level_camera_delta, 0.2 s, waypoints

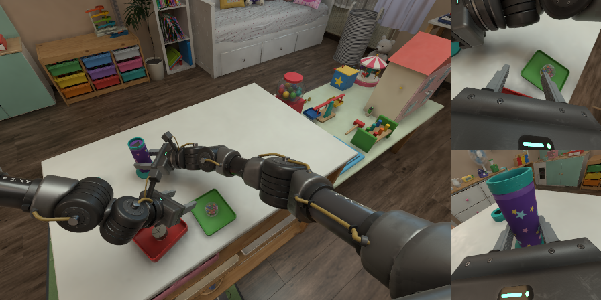R -291 582 503, -95 24 18, 18 0 98, 49. L -127 564 334, 37 68 63, 86 0 -50, 66. Camera 1426, 0 73 69, 100 0 0

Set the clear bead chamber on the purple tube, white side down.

R500499500500500500487 L550507492497494502503
